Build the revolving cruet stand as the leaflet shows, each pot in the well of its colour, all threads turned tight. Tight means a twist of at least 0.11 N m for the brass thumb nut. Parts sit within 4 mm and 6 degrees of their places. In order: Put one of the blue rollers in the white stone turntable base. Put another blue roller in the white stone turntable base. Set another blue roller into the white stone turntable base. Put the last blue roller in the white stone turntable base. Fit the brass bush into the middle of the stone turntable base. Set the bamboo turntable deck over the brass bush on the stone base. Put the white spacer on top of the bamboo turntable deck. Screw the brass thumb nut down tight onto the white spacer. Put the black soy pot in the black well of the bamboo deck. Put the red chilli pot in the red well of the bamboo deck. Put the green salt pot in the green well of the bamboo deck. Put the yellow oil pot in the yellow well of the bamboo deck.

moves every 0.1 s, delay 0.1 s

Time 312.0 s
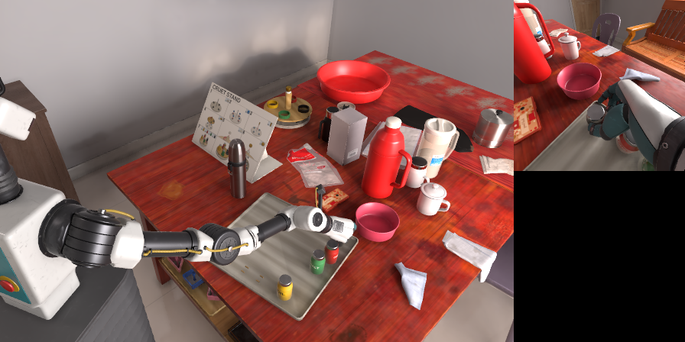C539 R574761488515581557597500475031t515515624i515579625m506544574r490540566l478539560e474707425

R498497498500501500500
hold
R498497499
hold
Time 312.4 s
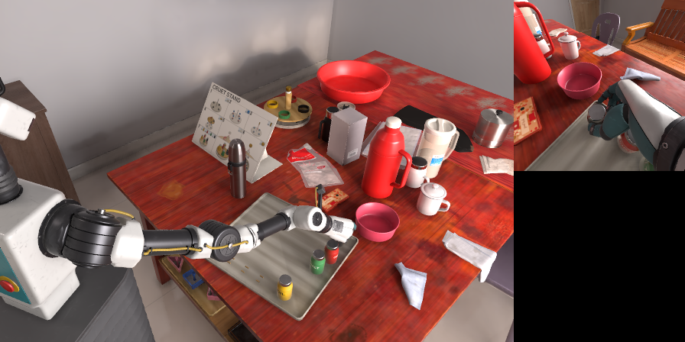C539 R574761488515581557597500475031t515515624i515579625m506544574r490540566l478539560e474706427

hold
Rt500505500i500496500
hold
Rt500505500i500495500
Rt500504500i500496500
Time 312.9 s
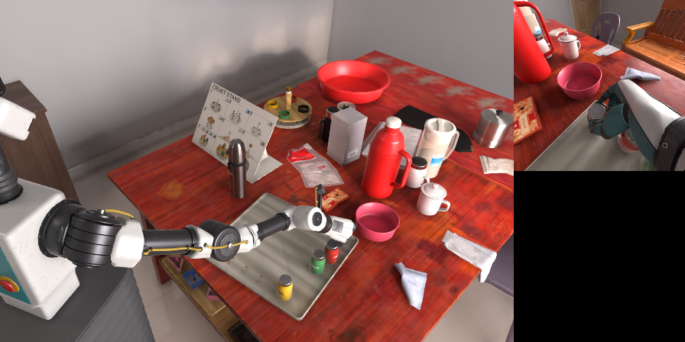C539 R574761488515581557597500474025t515519624i515575625m506544574r490540566l478539560e474706427

Ri500496500
Rt500503500i500496500
Rt500498500
Rt500502500i500498500
Rt501510498i501491498m500500498r500500498l501500498
R498496499t502518496i502484496m500500497r500500497l501500497
R498488499t501519495i502482495m500500497r500500497
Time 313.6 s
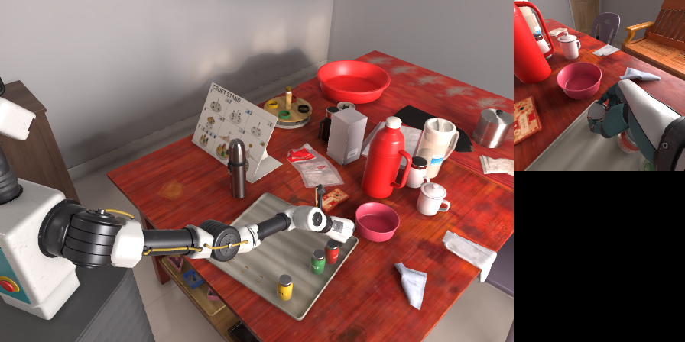C539 R574761488515581557597500474021t515522624i516571625m506544574r490540566l479539559e474706427

R498478499t501519495i502481495m500500497r500500497l501500497
R495466501m500500497r500500497
R492459506501501500500m500500497r500500497l500500498
R488451512m500500497r500500497l500500498
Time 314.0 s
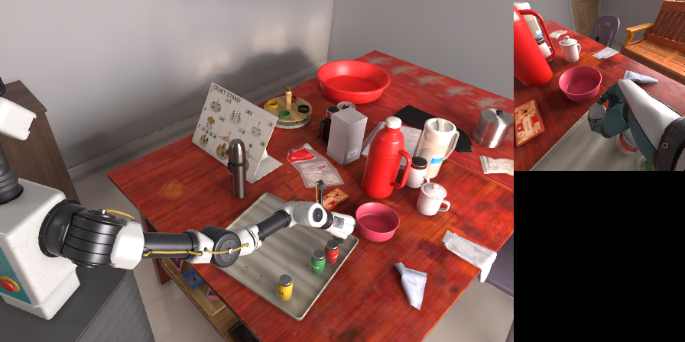C539 R574755488515581557597500474019t514523624i516570625m506544570r490540562l479539556e475708423

R486447515500502500500
R484443517t503519496m501500497r500501497l500501498
R484444518500502500500
R484445518500502500500m500500497l500501498
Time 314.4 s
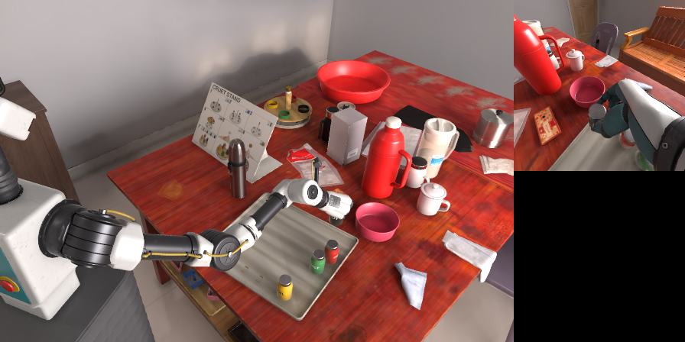C539 R569736494516581556596500472019t514523624i516570625m506544566r490540559l479540553e474709422

R484445517500502500500
R484445517500502500500t502519495m500501498r500501499l500501499
R485444517
R484445518500502500500
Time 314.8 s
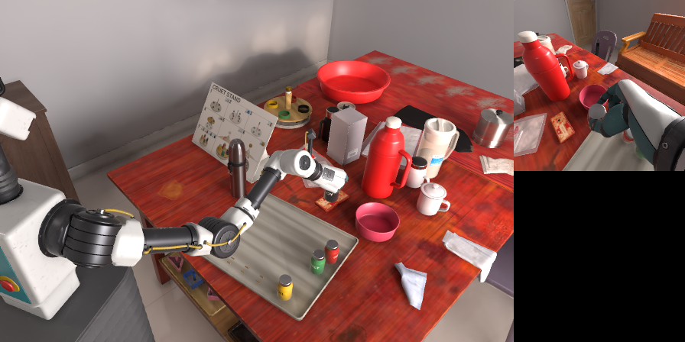C539 R564715501518581556595500469019t515523624i516570625m506544563r490541557l478541552e474704430

R485446516500502500500r499501499
R486452515500502500500
R488457512
R490468509500501500500
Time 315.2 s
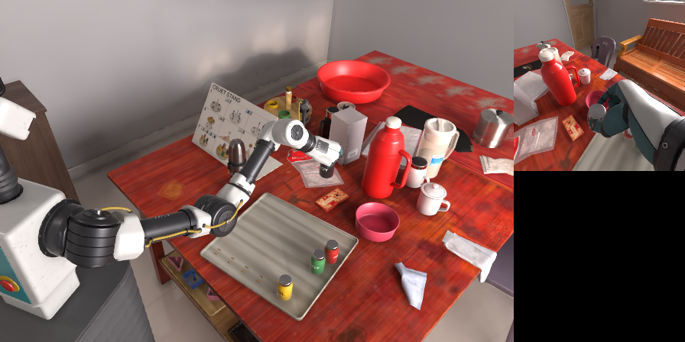C539 R559695508519581556594500467019t515523624i516570625m507545563r490542556l478541551e472694440

R493476506
R496487503
hold
hold
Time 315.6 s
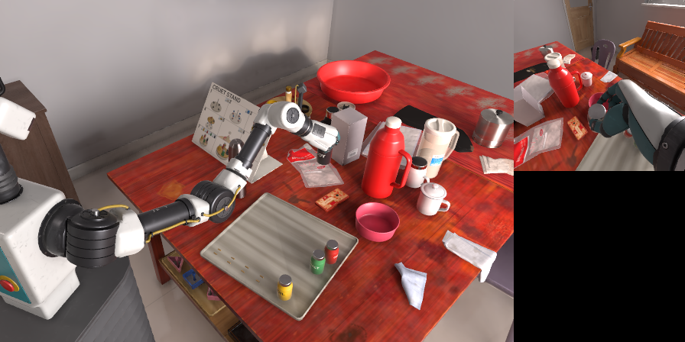C539 R556686511520581555594500466019t515523624i516570625m507545563r490542556l478541551e471687445

hold
hold
B501503499
B502507497
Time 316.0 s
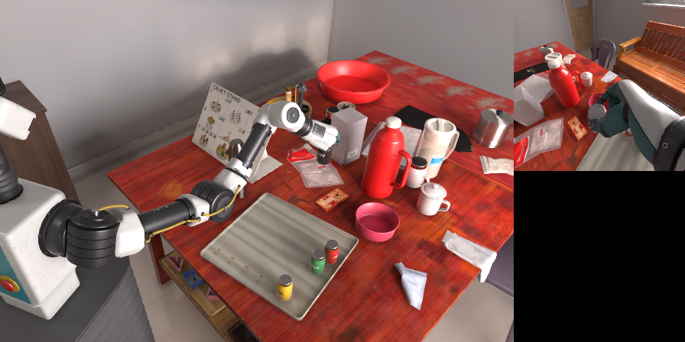C539 R556686511520581555594500466019t515523624i516570625m507545563r490542556l478541551e471688445

B503512494
B505518492
B507523489
B509528487
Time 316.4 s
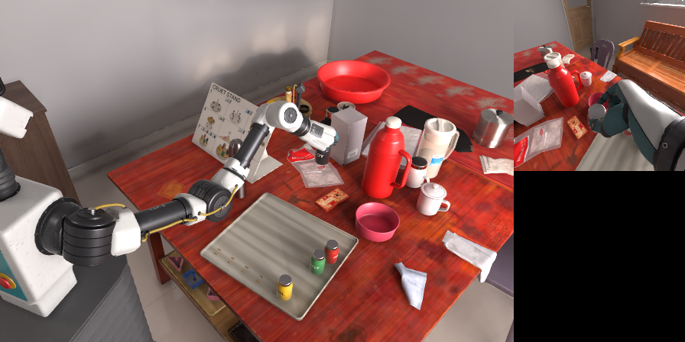C539 R554686511520581555594501465019t515523624i516570625m507545563r490542556l478541551e467688447

B510533485
B511538482
B512541480
B514546478
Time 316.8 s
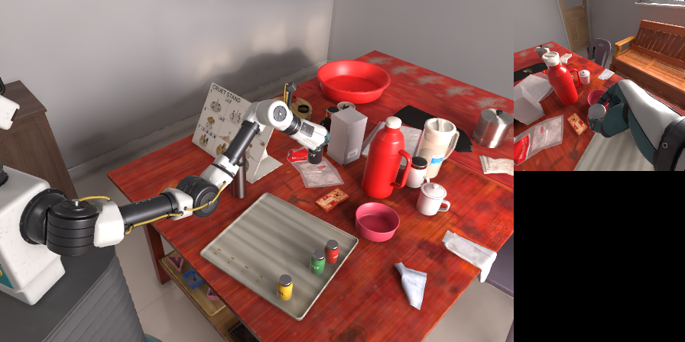C539 R548686512523581554592501461019t515523624i516570625m507545563r490542556l478541551e458688451

B515550477
B517554475
B518558473
B519561471
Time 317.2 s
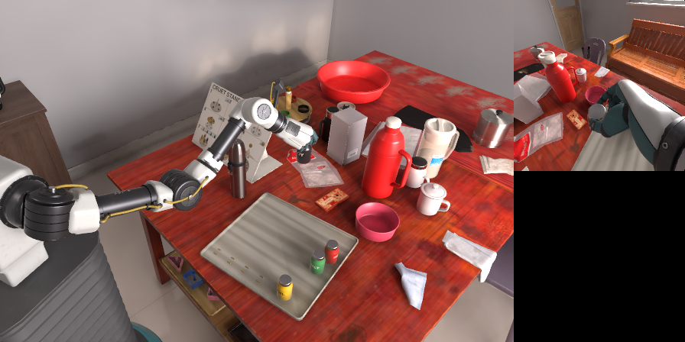C539 R538686512526581553589501455019t515523624i516570625m507545563r490542556l478541551e445688458

B520564469
B521566469
B521568468
B522570467
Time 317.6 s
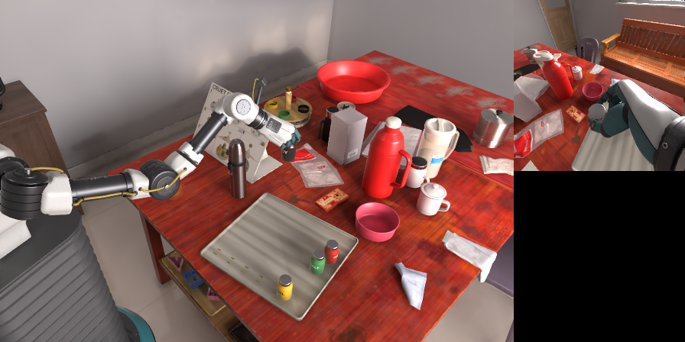C539 R526686515531581550585500447019t515523624i516570625m507545563r490542556l478541551e429688469

B523572466
B523574465
B523574465
B524575465
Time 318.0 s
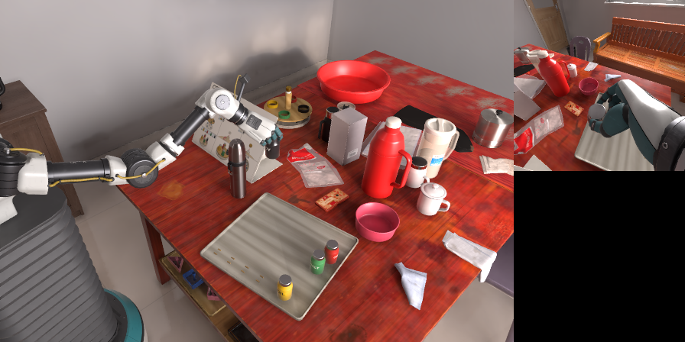C539 R512686519536581547579500439019t515523624i516570625m507545563r490542556l478541551e411688483

B525576464
B524574465
B523574465
B523573466
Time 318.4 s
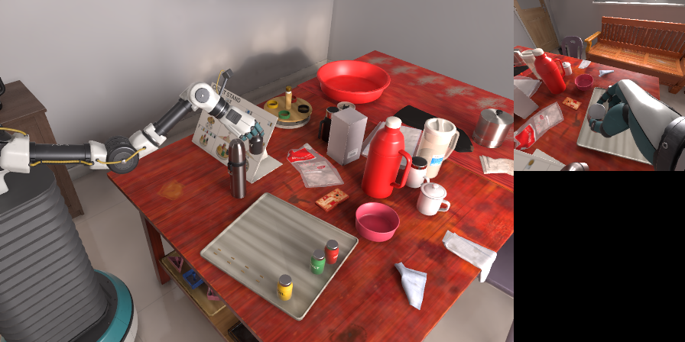C539 R499686525540581543573500431019t515523624i516570625m507545563r490542556l478541551e394687499

B523572466
B522570466
B521569467
B521566469
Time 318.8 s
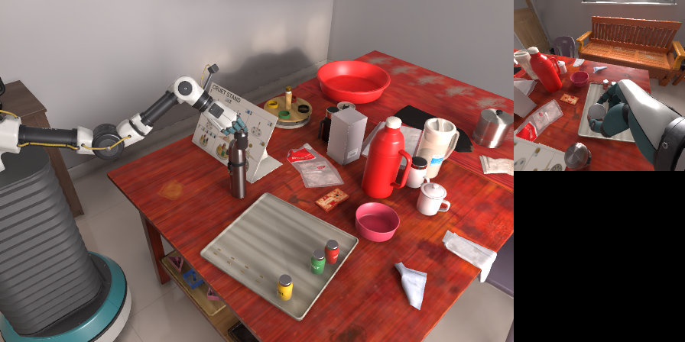C539 R486686532544581539565500424019t515523624i516570625m507545563r490542556l478541551e380688516

B520563471
B519561471
B518558472
B516554474
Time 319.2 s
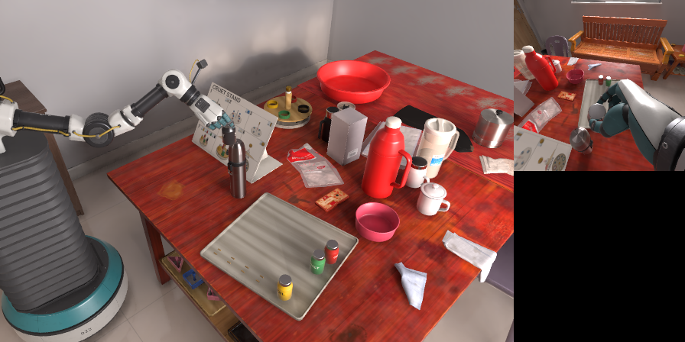C539 R476686539547581535559501419019t515523624i516570625m507545563r490542556l478541551e368688532

B515549477
B514545479
B512540481
B510536483
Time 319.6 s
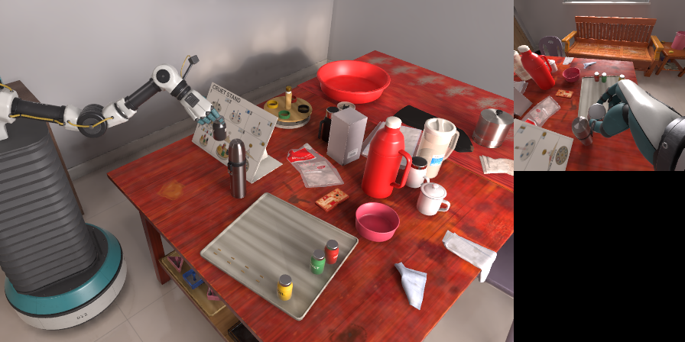C539 R468686545550581531553500415019t515523624i516570625m507545563r490542556l478541551e360688546

B509532485
B508527487
B507522490
B505516493
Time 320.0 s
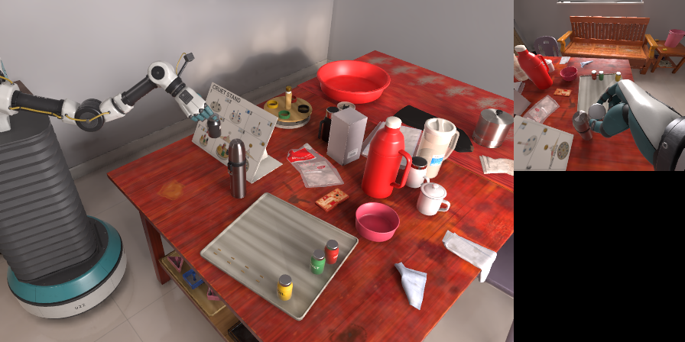C539 R463686549551581529549500413019t515523624i516570625m507545563r490542556l478541551e355688555

B503512495
B502506497
hold
hold
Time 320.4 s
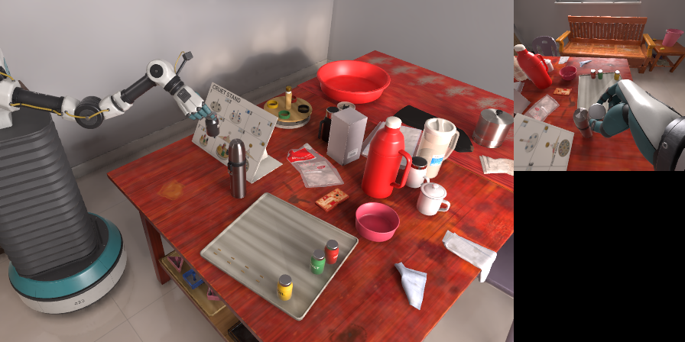C539 R461686551552581528548500412019t515523624i516570625m507545563r490542556l478541551e354688558

hold
hold
hold
hold
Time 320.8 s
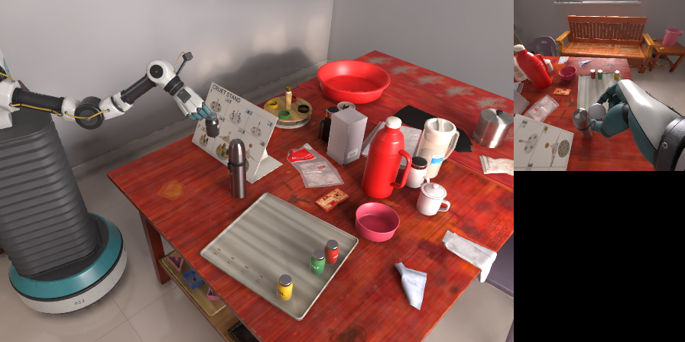C539 R461686550552581528548501412019t515523624i516570625m507545563r490542556l478541551e354688559

hold
hold
hold
B502501500
B504502500
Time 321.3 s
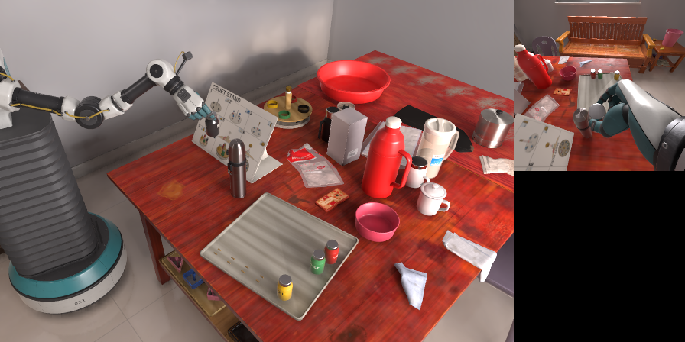C539 R461686551552581528548501412019t515523624i516570625m507545563r490542556l478541551e354688559

B508504499
B511506499
B515508499
B518510499
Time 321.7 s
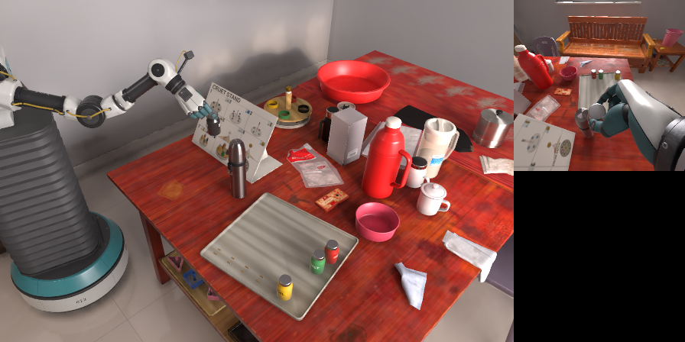C539 R463686554552581528547501412019t515523624i516570625m507545563r490542556l478541551e357687563

B521511498
B524513498
B527514498
B530516498
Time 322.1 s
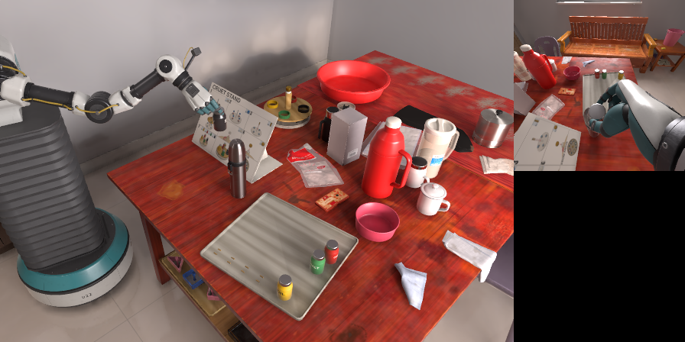C539 R468686560552581528547500412019t515523624i516570625m507545563r490542556l478541551e361687569

B533518497
B535519497
B538520497
B540521497
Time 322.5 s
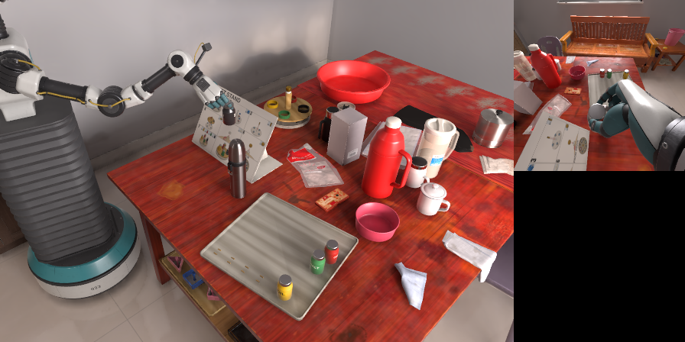C539 R478686572552581528546500411019t515523624i516570625m507545563r490542556l478541551e372687584

B542523497
B545524496
B546524496
B547525496
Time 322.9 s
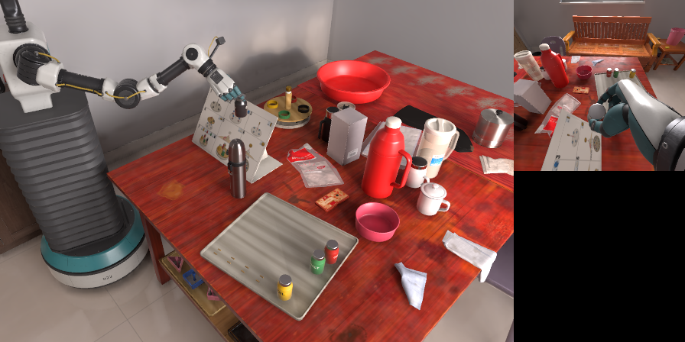C539 R487686585552581527546501411019t515523624i516570625m507545563r490542556l478541551e380688595

B548526497
B549527496
B552528496
B552528496
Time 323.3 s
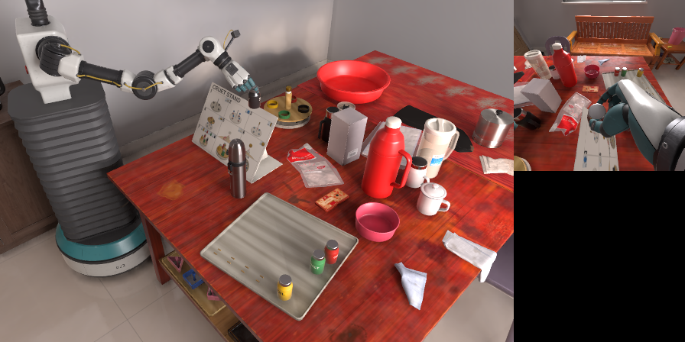C539 R500686601553581527545501410019t515523624i516570625m507545563r490542556l478541551e393688612

B552527496
B552528496
B553528496
B552528496
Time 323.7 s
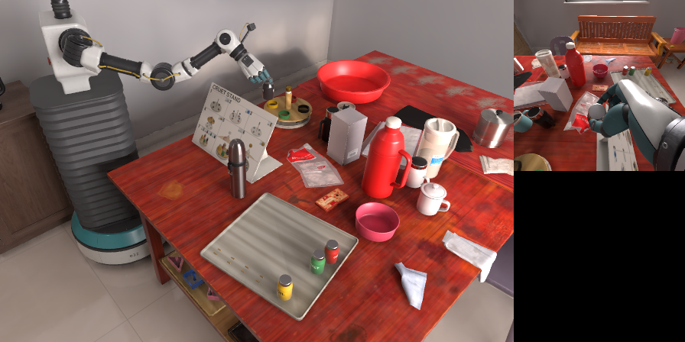C539 R514686618553581526543500410019t515523624i516570625m507545563r490542556l478541551e407688631

B551527496
B551527496
B551526496
B550527496
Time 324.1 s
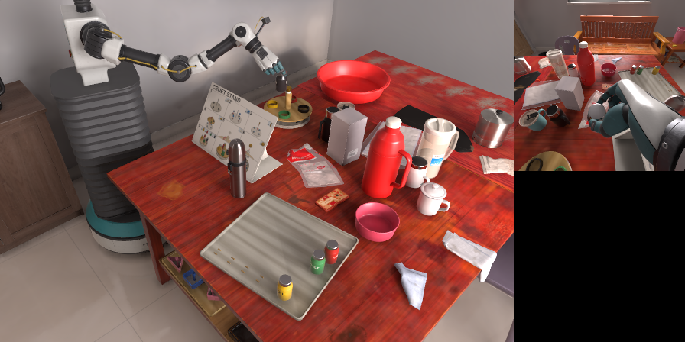C539 R528686635553581525542500409019t515523624i516570625m507545563r490542556l478541551e421688649

B548526496
B547525496
B546524496
B543523497
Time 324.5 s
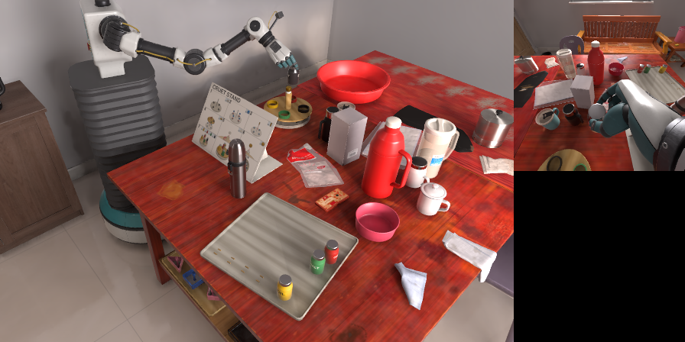C539 R542686651553581525541500409019t515523624i516570625m507545563r490542556l478541551e435688666

B541522497
B540521497
B537520497
B535519497
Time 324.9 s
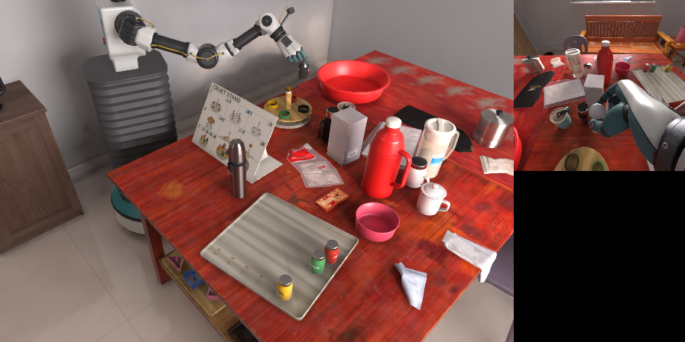C539 R553686664554581524540500409019t515523624i516570625m507545563r490542556l478541551e447688680

B531517497
B529515498
B526514498
B523512498
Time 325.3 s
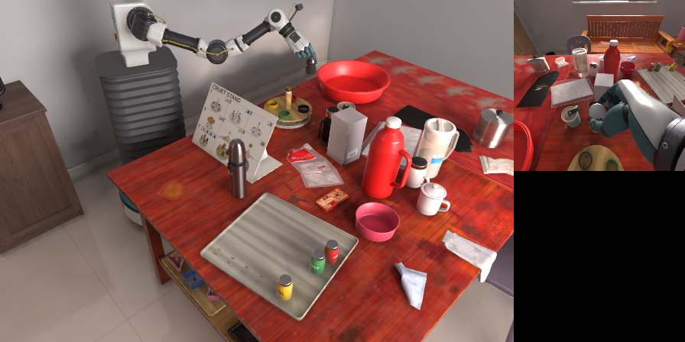C539 R563686675554581524540500408019t515523624i516570625m507545563r490542556l478541551e456688691

B520511498
B517509499
B514507499
B510505499
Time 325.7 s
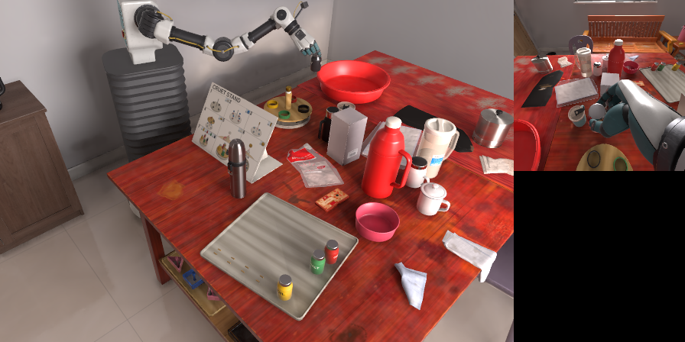C539 R569686681554581523539500408019t515523624i516570625m507545563r490542556l478541551e462688698

B507504499
hold
hold
hold
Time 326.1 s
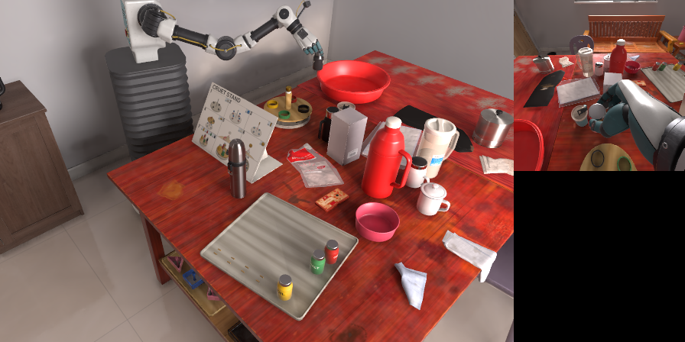C539 R571686683554581523539500408019t515523624i516570625m507545563r490542556l478541551e464688701

hold
hold
R498500502
R496508504500501500500
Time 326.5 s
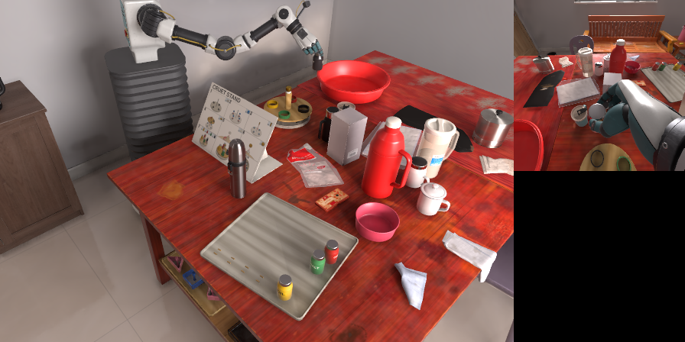C539 R570686683554581523539501408019t515523624i516570625m507545563r490542556l478541551e464688701

R494519506t501519494i502482495r500501500
R492532510500502500500
R490541513500503500500
R489548515500504500500
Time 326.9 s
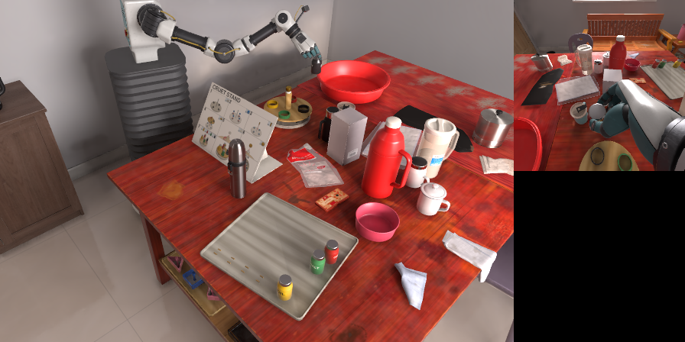C539 R569693685554581523538501407019t515523624i516570625m507545563r490543556l478541551e462693701

R489550515499504500500
R489551515499504500500
R488552516500503500500
R488551516500503499500
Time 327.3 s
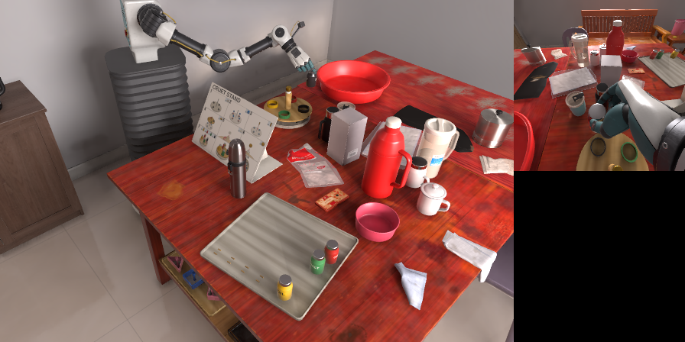C539 R566713691555581519533500405019t514523624i515570625m507545563r490543556l478541551e455706704

R489549515500503499500
R490545513500503500500
R492538510500503500500
R494527506
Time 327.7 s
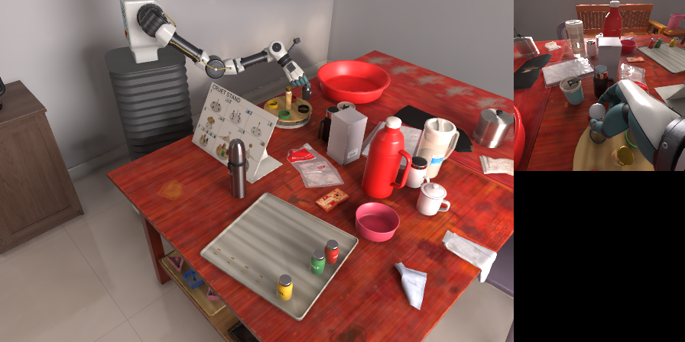C539 R562734696556581517529500404019t514523624i515570625m507545563r490543556l478541551e449714707

R496519503
R498508501
hold
R499497501
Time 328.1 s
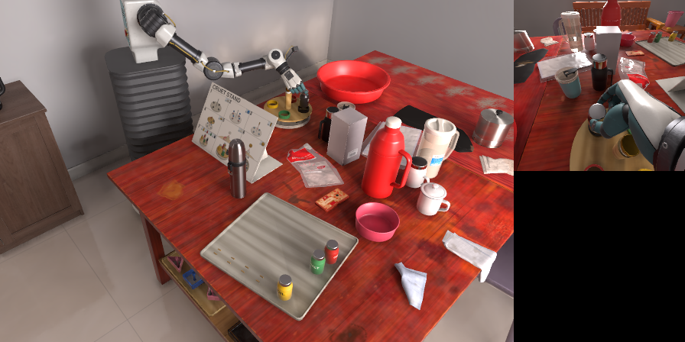C539 R561743698557581516527500404019t514523624i515570625m507545563r490543556l478541551e446717708

hold
hold
R498501500
R498505500500501500500
R498509500
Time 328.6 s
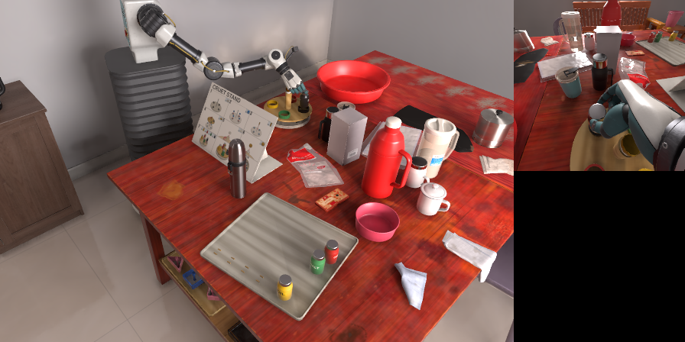C539 R561743698557581516527500404019t514523624i515570625m507545563r490543556l478541551e446717708

R499510500
R499509500
R498508500
R499503501
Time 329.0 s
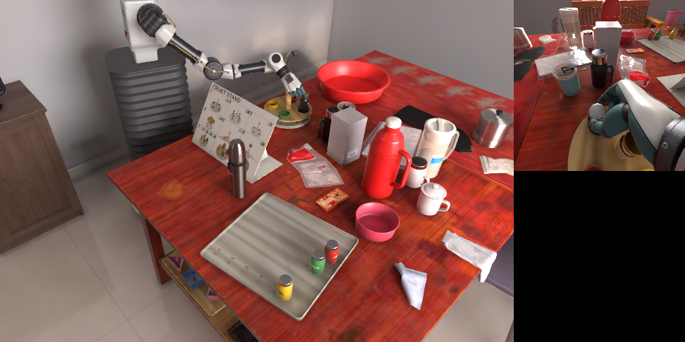C539 R561748698557581515526500404019t514523624i515570625m507545563r490543556l478541551e446717708

hold
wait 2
R498498500
Rt503519495
Rt501510498i501491498
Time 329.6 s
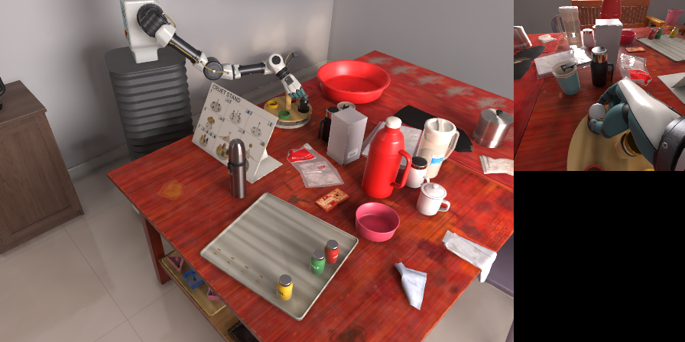C539 R561750698557581516526500404019t514523624i515570625m507545563r490543556l478541551e446717708

Rt499500500i500499500
Rt500498500i500502500
Rt500496500i500504500
Rt500494500i500506500m500499503r500499502l500499501
Rt501494500i500506500m500499506r500500504l500499504
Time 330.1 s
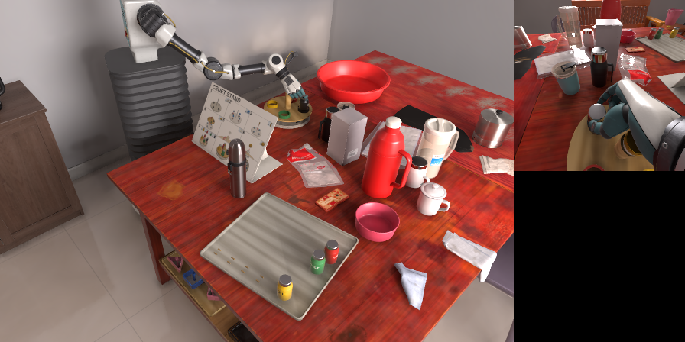C539 R561750698557581516526500404023t514521624i515573625m507545563r490543556l478541551e446717708

R497493500i500503500m500500507r500499503l500499503
R494483499m500500506r500498506l501499505
R497470499500499500500m500500505r500498505l501499504
R504460500500497500500m499500504r500499505l501499504
